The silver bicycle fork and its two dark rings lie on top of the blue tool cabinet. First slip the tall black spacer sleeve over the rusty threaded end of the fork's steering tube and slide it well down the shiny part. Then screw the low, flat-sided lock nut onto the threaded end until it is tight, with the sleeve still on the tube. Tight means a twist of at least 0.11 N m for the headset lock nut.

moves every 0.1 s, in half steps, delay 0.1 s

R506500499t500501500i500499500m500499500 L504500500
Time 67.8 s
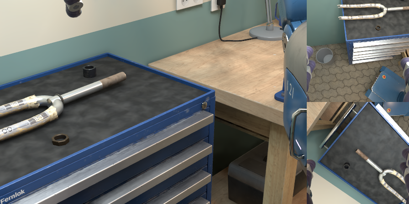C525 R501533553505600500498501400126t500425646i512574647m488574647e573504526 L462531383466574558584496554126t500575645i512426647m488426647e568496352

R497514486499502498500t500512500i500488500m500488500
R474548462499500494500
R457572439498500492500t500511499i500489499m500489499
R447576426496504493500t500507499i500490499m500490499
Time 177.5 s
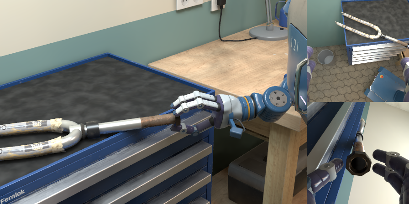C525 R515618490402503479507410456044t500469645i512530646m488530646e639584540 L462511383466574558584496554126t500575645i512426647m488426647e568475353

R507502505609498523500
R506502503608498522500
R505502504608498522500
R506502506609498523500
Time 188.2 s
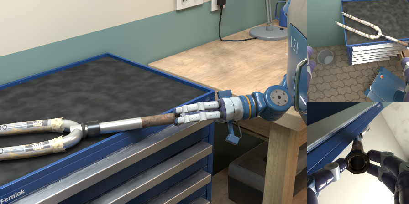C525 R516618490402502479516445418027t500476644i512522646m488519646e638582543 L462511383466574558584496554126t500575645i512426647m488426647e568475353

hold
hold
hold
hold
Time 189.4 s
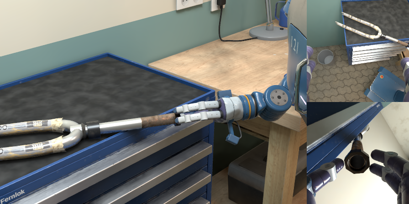C525 R516618490402502479516444419044t500468645i512530647m488528646e637582543 L462511383466574558584496554126t500575645i512426647m488426647e568475353

Rt500499501
Rm500501501
hold
hold
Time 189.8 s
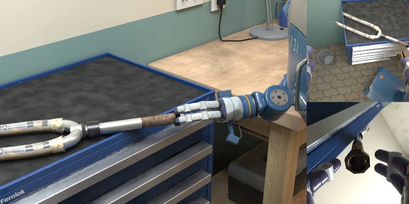C525 R516618490402502479516444419051t500465646i512533647m488533646e637582543 L462511383466574558584496554126t500575645i512426647m488426647e568475353

hold
hold
hold
hold
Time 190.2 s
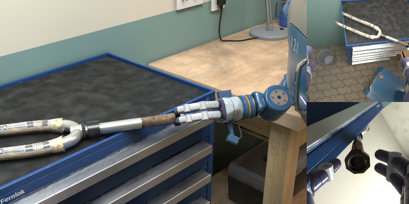C525 R516618490402502479516444419051t500466646i512533646m488533647e637582543 L462511383466574558584496554126t500575645i512426647m488426647e568475353

hold
R520500507
R533500509
R538500511
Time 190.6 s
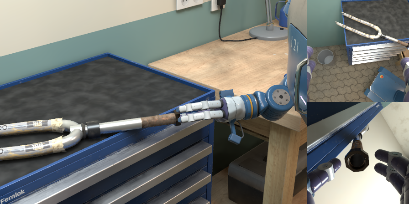C525 R518618491402503479516444419051t500466646i512533646m488533647e637580544 L462511383466574558584496554126t500575645i512426647m488426647e568475353

R536500512
R529500511
R520500507
hold
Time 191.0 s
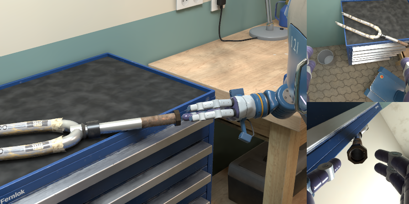C525 R524618492402503479516444419051t500466646i512533646m488533647e633572550 L462511383466574558584496554126t500575645i512426647m488426647e568475353

R507498505
hold
hold
hold
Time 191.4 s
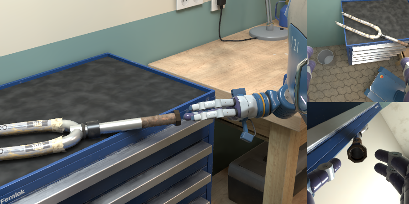C525 R524617492402503479516444419051t500466646i512533646m488533647e632570551 L462511383466574558584496554126t500575645i512426647m488426647e568475353

hold
hold
hold
hold
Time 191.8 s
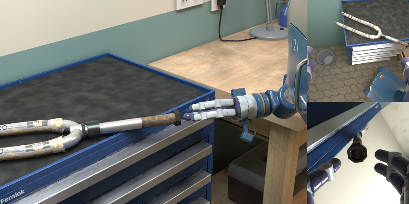C525 R524617492402502479516444419051t500466646i512533646m488533647e632570551 L462511383466574558584496554126t500575645i512426647m488426647e568475353

hold
R506500503
R509500504501500502500
R513500507503498501500
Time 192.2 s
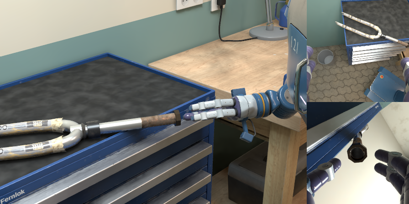C525 R524617492402502479516444419051t500466646i512533646m488533647e633571551 L462511383466574558584496554126t500575645i512426647m488426647e568475353

R517498509504498500500
R518498508505498502500
R521496509505498502500
R525494507505496502500
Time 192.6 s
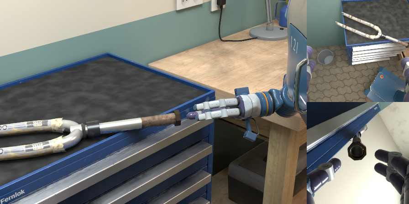C525 R527617493403502477518446417051t500466646i512533646m488533647e626566556 L461511383466574558584496554126t500575645i512426647m488426647e568475353

R525494504505496502500
R524496502504496503500
R525494500502496503500e399490520
R526494497501494502500e364494519
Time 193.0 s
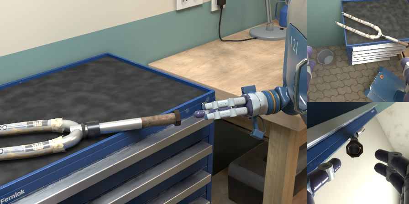C525 R532617493404502474522449417051t500466646i512533646m488533647e609560563 L462511383466574558584496554126t500575645i512426647m488426647e568475353

R523496492e360502508
R522498490497496499500e365512496
R522500490e369520484
R524500489496498500500e375526474
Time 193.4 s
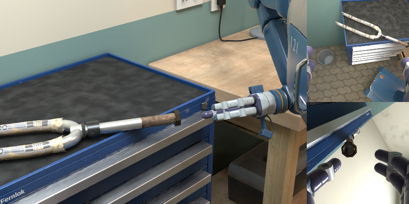C525 R536616491405502470525448418051t500466646i512533646m488533647e584560565 L461511383466574558584496554126t500575645i512426647m488426647e568475353

R523502487495498498500e387532467
R520504487495500498500e404528464
R516504488496500497500e420524467
R513504490497500499500e438516471
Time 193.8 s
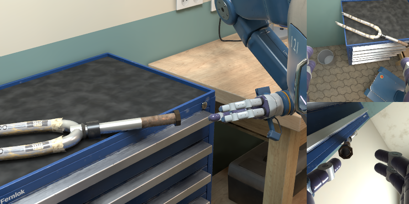C525 R540617488405503469525445420051t500466646i512533646m488533647e564568560 L462511383466574558584496554126t500575645i512426647m488426647e568475353

R509502492
hold
R507500496
hold
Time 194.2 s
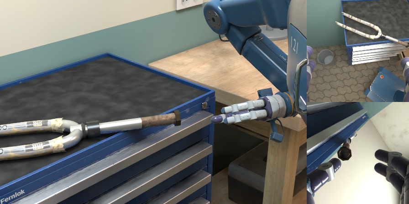C525 R541617487405503469525445420051t500466646i512533646m488533647e556573556 L462511383466574558584496554126t500575645i512426647m488426647e568475353

hold
hold
hold
hold
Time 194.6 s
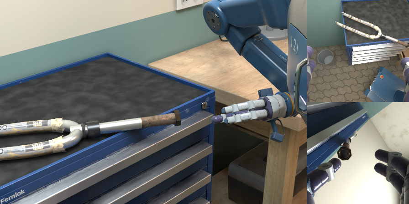C525 R541617487405502469524445420051t500466646i512533646m488533647e556573555 L462511383466574558584496554126t500575645i512426647m488426647e568475353

R505502497
R506502494
R506502494499500498500
hold
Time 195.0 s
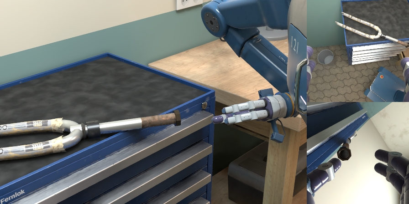C525 R541617487405503469525444421051t500466646i512533646m488533647e555574555 L462511383466574558584496554126t500575645i512426647m488426647e568475353

hold
hold
hold
hold
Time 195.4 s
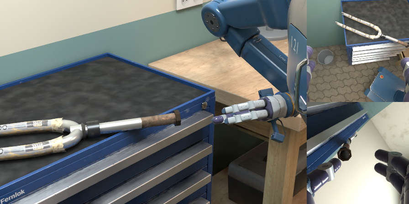C525 R541617487405503469524444421051t500466646i512533646m488533647e555574555 L462511383466574558584496554126t500575645i512426647m488426647e568475353

R499486478513486518500t500501500m500499500
R495470455523474537500i500499500
R494462439531468551500
R494458432538464559500
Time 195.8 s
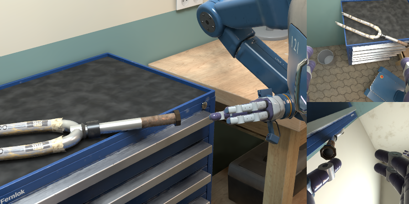C525 R540613481410491457543459419050t500466646i512533647m488533647e551574553 L462511383466574558584496554126t500575645i512426647m488426647e568475353

R500456434538466564500
R509458438537468566500
R513462442535470570500
R515464448534474573500
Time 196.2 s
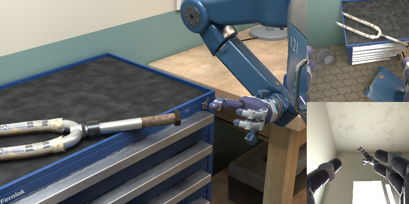C525 R540603466434468432569510429049t500466646i512532647m488532647e541569547 L462511383466574558584496554126t500575645i512426647m488426647e568475353

R516470454532476574500
R517474461529478573500
R517478470525482573500
R516482475521482575500
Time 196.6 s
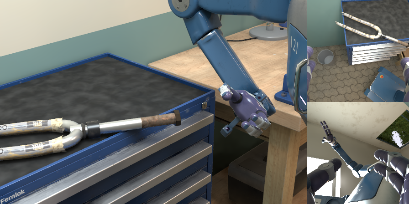C525 R543596455469459414559563449049t500466646i512532647m488532647e533559542 L462511383466574558584496554126t500575645i512426647m488426647e568475353

R514484481519482579500
R513488486517482580500
R509492492514482577500
R505494497511480576500
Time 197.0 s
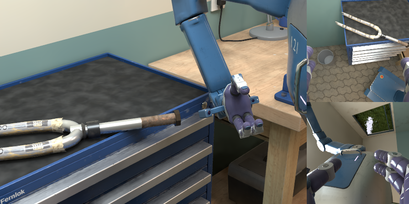C525 R546594451506464407516592465049t500466646i512532647m488532647e527545537 L462511383466574558584496554126t500575645i512426647m488426647e568475353

R504496503509478577500
R501498506506478577500
R496498514505474578500
R492500518504472576500
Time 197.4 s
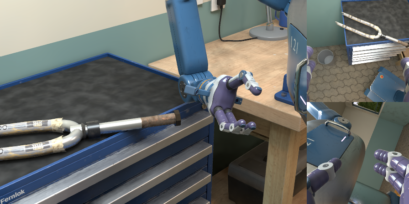C525 R547594451538483409466589469049t500466646i512532647m488532647e526528529 L462511383466574558584496554126t500575645i512426647m488426647e568475353

R488504523503470574500
R482504526500466573500
R478504531501462571500
R474506535502460570500
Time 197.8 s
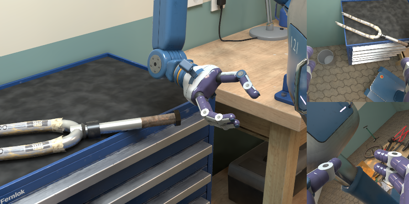C525 R543595456561513422431558457049t500466646i512532647m488532647e528511519 L462511383466574558584496554126t500575645i512426647m488426647e568475353

R469506538503456567500
R463506544503452567500
R457508547504448564500
R455508546503446558500
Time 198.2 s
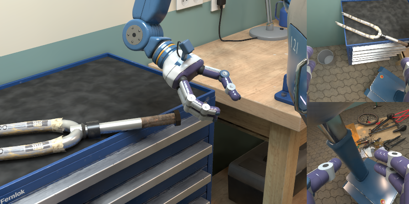C525 R535598466568549445430522432049t500466646i512532647m488532647e534497507 L462511383466574558584496554126t500575645i512426647m488426647e568475353

R449512547504442555500
R445514549504440553500
R441516549503436551500
R437516547503432546500
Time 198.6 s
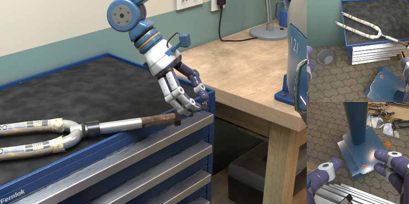C525 R522601477559577476462500407049t500466646i512532647m488532647e539489494 L462511383466574558584496554126t500575645i512426647m488426647e568475353

R438518541504432539500
R442518535505436534500
R458514523505452525500
R473508513502470515500
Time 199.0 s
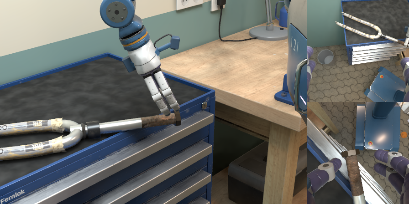C525 R508606486540591503511499401049t500466646i512532647m488532647e540488483 L462511383466574558584496554126t500575645i512426647m488426647e568475353

R490502506501486506500
hold
R505498502501500502500
hold
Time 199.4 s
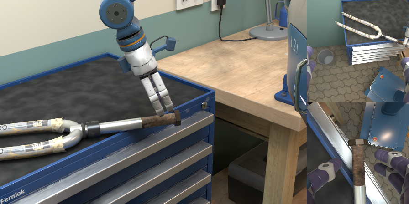C525 R505606488536593508521500402049t500466646i512532647m488532647e540488480 L462511383466574558584496554126t500575645i512426647m488426647e568475353

hold
hold
hold
hold
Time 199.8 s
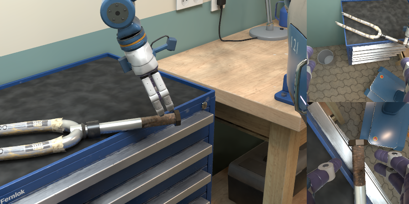C525 R505606488535593508520501402049t500466646i512532647m488532647e540488480 L462511383466574558584496554126t500575645i512426647m488426647e568475353

hold
hold
hold
hold
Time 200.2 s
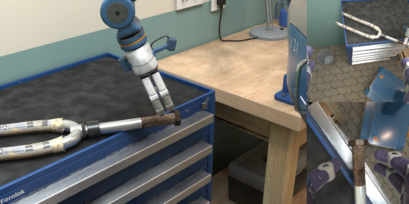C525 R505606488535593508520501402049t500466646i512532647m488532647e540488480 L462511383466574558584496554126t500575645i512426647m488426647e568475353

hold
hold
R503510501t500502500i500499500m500498500
R502524499499498498500t500506499i500496500m500495499
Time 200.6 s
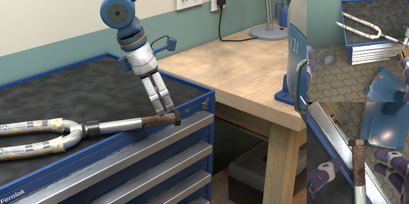C525 R505607488535593508520501402049t500466646i512532647m488532647e540488480 L462511383466574558584496554126t500575645i512426647m488426647e568475353

R503532498t500503499i500498500m500497499
R503534498t500499500i500499500m500500499
R504532500t500498500i500501500m500502500
R504526500
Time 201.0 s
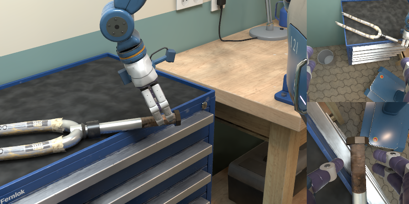C525 R505614488537593508521500402044t500469645i512530647m488530646e536491480 L462511383466574558584496554126t500575645i512426647m488426647e568475353

R504518500
R503510498
hold
hold
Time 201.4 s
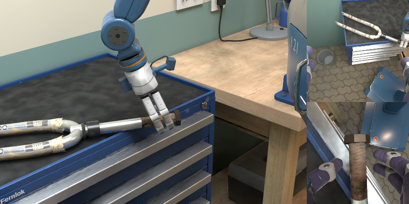C525 R505618488536593508521500402045t500468645i512531647m488531646e533494480 L462511383466574558584496554126t500575645i512426647m488426647e568475353

Rt500505500i500494500m500495500
Rt500511500i500488500m500489500
Rt500511500i500488500m500489500
Rt500505500i500497500m500496500
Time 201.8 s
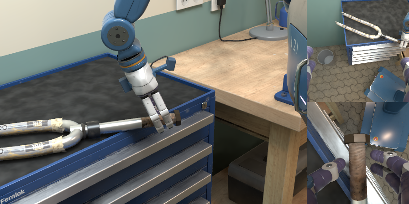C525 R505618488536593508521500402032t500475645i512524647m488525646e533494480 L462511383466574558584496554126t500575645i512426647m488426647e568475353

Rt500508497i500493498m500494498
Rt500504500i500496500m500496500
Rt500499501
Ri500501500m500498501
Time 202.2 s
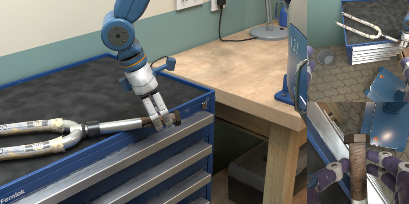C525 R505618488536593508521500402022t500480645i512519647m488518646e533494480 L462511383466574558584496554126t500575645i512426647m488426647e568475353

Rt500511496i500491497m500493498
R503500501t500524489i500482492m500485493
Rt500529485i500477490m500480491
Rt500525487i500479491m500482492
